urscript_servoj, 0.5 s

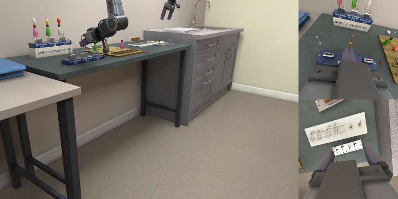R joints 35 92 -99 119 -6 -27 93, 256 -451 1043, 34 0 -94, 0 -100 0, 94. L joints -13 48 -92 53 80 -5 86, 166 488 920, 90 5 -43, 5 -100 0, 1. Torso joints 719. Base. Camera -908 1319 1099, 56 -75 -35, -80 -60 3
servoj([0.6079, 1.6090, -1.7290, 2.0780, -0.1121, -0.4674, 1.6190]) # right
rq_move(0) # right
servoj([-0.2327, 0.8326, -1.6086, 0.9259, 1.3934, -0.0912, 1.5043]) # left
rq_move(253) # left
set_torso([0.719])
set_base([0.000, 0.000, 0.0000])

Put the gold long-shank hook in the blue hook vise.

servoj([0.6073, 1.6077, -1.7298, 2.0769, -0.1105, -0.4675, 1.6185]) # right
servoj([-0.2517, 0.7881, -1.5488, 0.8495, 1.3685, -0.0371, 1.5296]) # left
rq_move(254) # left
